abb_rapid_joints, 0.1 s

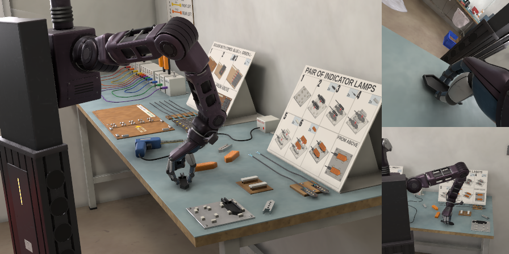R joints -14 106 -46 113 -60 56 31, 145 -395 20, 0 0 -100, -78 62 0, 21, tips 13 21 104, 20 54 105, 5 55 105, -8 34 51, -17 33 46. Torso joints 661. Base. Camera -876 -1655 615, 62 74 -26, 75 -66 -7
MoveAbsJ [-14.1,105.9,-45.7,112.6,-59.8,55.8,30.9], vmax, fine, tool0;
g_MoveTo 21.1;
Set_thumb [12.9,20.9,104.1];
Set_index [19.9,54.3,105.4];
Set_middle [5.4,55.0,105.0];
Set_ring [-8.4,33.7,51.4];
Set_little [-17.2,32.6,46.5];
Set_torso [660.9];
Set_base [0.0,0.0,0.0];

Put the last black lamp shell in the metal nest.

MoveAbsJ [-12.1,112.4,-48.8,116.6,-57.9,53.5,30.3], vmax, fine, tool0;
g_MoveTo 6.4;
Set_thumb [14.1,37.2,99.6];
Set_index [18.8,46.3,102.7];
Set_middle [4.9,47.6,102.1];
Set_ring [-8.4,33.7,49.8];
Set_little [-17.3,32.6,45.2];
Set_base [-0.1,0.0,0.0];
